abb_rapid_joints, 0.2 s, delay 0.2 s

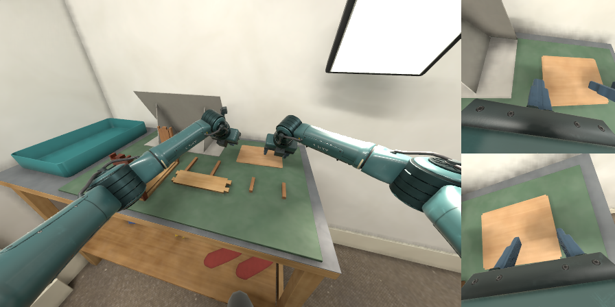R joints 85 25 -84 68 -122 68 59, 691 -161 51, 57 -3 -82, -18 -98 -9, 72. L joints 75 9 -59 58 -133 63 20, 719 27 85, 65 -26 -71, -38 -93 0, 0. Torso joints 259. Base. Camera 119 4 408, 84 4 -53, 5 -100 0
T_ROB_R: MoveAbsJ [85.4,25.3,-84.4,68.4,-121.7,68.1,59.3], vmax, fine, tool0;
T_ROB_R: g_MoveTo 72.1;
T_ROB_L: MoveAbsJ [75.3,9.0,-59.2,57.7,-133.1,62.7,20.3], vmax, fine, tool0;
T_ROB_L: g_MoveTo 0.0;
Set_torso [259.1];
Set_base [0.0,0.0,0.0];

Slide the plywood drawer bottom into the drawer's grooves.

T_ROB_L: MoveAbsJ [73.3,7.5,-60.2,54.3,-134.3,58.6,19.9], vmax, fine, tool0;
T_ROB_L: g_MoveTo 0.2;
